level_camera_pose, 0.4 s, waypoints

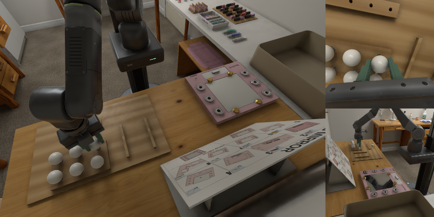R -249 491 213, 0 100 0, 82 0 58, 38. Base. Camera 553, -2 81 59, 100 3 0
R438623303500600500582500558038 B500500500

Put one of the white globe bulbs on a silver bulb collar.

R448611307500600500568500573032
